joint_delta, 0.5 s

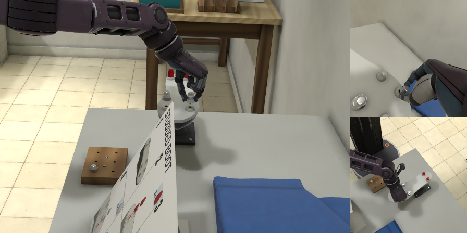R joints 94 34 -106 80 -116 53 -122, 639 -141 981, 0 0 -100, 100 1 0, 5, tips 13 27 104, 13 50 105, 6 38 53, -9 35 48, -18 35 43. Torso joints 697. Base. Camera 583 -1344 1499, 2 90 -43, 100 0 4

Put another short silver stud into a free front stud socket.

R491501497501490493508495t501502499i500498500m500500500r500500500l500500500 B500500500
